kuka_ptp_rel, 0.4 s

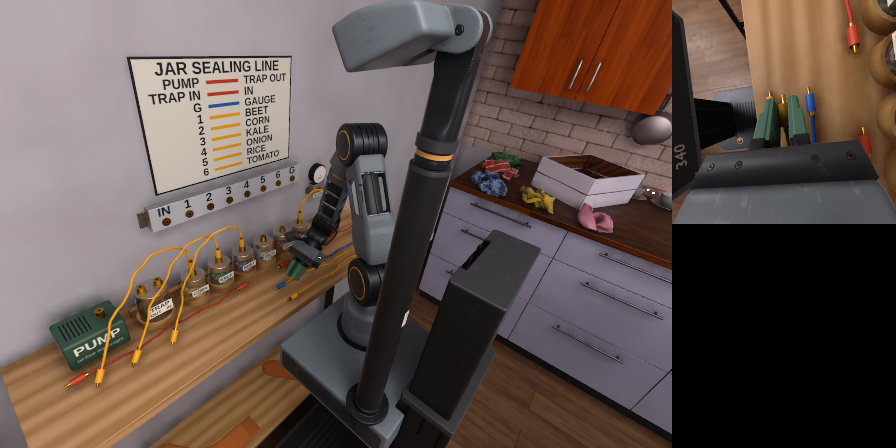R joints 26 26 134 51 54 21, 348 -10 70, 2 69 -73, 100 0 2, 13. Torso joints 541. Base. Camera -214 551 757, 51 -68 -53, -76 -65 10

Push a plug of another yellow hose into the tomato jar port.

PTP_REL {A1 -2.46, A2 -19.71, A3 3.17, A4 -14.48, A5 -0.07, A6 13.97}
GRIP(0.3)
